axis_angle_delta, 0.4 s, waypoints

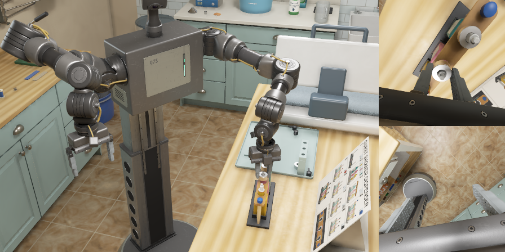R 418 -476 408, 0 0 -100, 0 -100 0, 110. L 551 131 151, 0 0 -100, 49 87 0, 33. Base. Camera 1488 -884 1230, -69 50 -53, 60 80 -3

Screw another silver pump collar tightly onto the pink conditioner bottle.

right position: 0.0 0.0 0.0
left position: 0.2 0.1 0.0; rotation: 0.00 0.00 -1.00 32.6; gripper: 2.2
base: 0.0 0.0 0.0
